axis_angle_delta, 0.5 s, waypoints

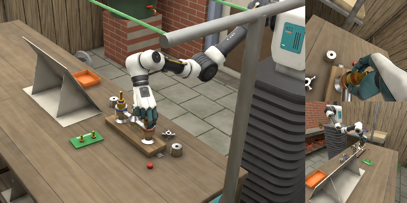R 587 -261 122, 0 0 -100, 46 89 0, 29, tips 16 25 124, 24 68 125, 5 69 124, -10 42 56, -22 41 51. Base. Camera 1471 617 949, -62 -60 -51, -71 71 2

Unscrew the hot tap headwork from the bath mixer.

position: 0.0 0.0 0.1; rotation: 0.01 0.00 1.00 28.4; gripper: 3.5; thumb: 0.0 -0.5 0.0; index: 0.0 0.5 0.0; middle: 0.0 0.4 0.0; ring: 0.0 0.0 0.1; little: 0.0 0.0 0.0
base: 0.0 0.0 0.0
